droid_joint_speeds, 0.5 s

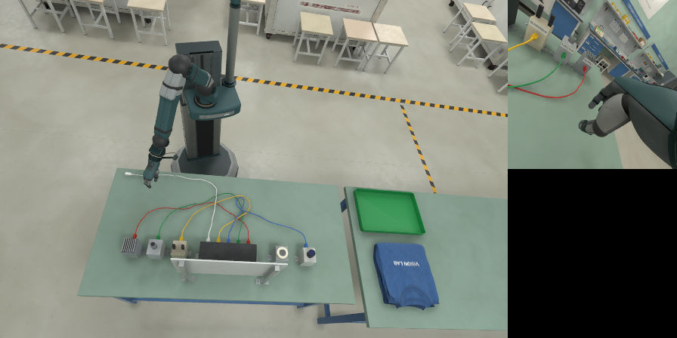R joints 42 31 118 -14 0, 485 -366 942, 10 -9 -99, 73 -67 14, 18, tips 15 24 124, 16 70 125, 6 44 74. Torso joints 660. Base. Camera 1207 -237 2248, -45 26 -85, 30 95 14

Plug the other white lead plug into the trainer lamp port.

[0.27, 0.03, 0.23, -0.44, -1.18, 0.82, 0.000, 0.000, 0.000, 0.000, 0.000, 0.000, 0.000, 0.000, 0.000, 0.000, 0.000, 0.000, 0.000]
